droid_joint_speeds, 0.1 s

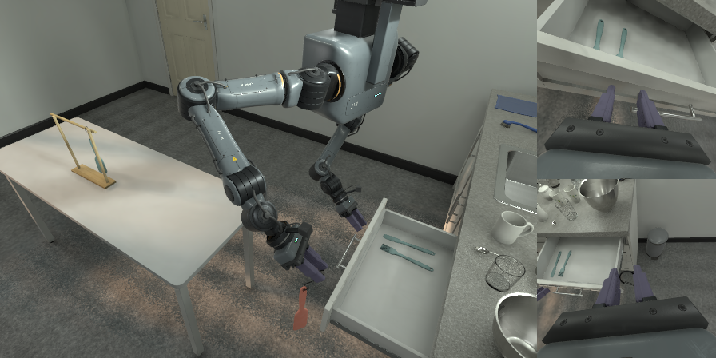R joints 76 113 -99 111 -25 23 -115, 382 -534 387, 65 38 -66, 50 -87 0, 26. L joints -26 -6 -64 73 68 -3 -153, 207 -43 75, 82 7 -57, 23 -95 21, 40. Torso joints 588. Base. Camera 662 -939 1050, -60 51 -62, 65 76 1

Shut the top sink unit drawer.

[0.01, -0.02, -0.01, 0.00, 0.01, -0.01, 0.01, 1.00, 0.17, 0.09, 0.14, 0.16, -0.13, -0.19, -0.05, 0.57, 0.000, 0.000, 0.000, 0.00]
